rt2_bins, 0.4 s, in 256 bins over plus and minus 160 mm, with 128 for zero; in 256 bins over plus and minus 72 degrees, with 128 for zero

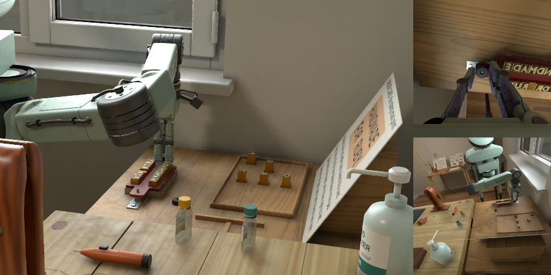R 557 146 45, 0 0 -100, -10 -100 0, 30. Base. Camera 635 -1395 585, 1 95 -31, 100 0 4

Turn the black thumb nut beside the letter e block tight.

0 127 129 128 128 128 219 191 128 128 128
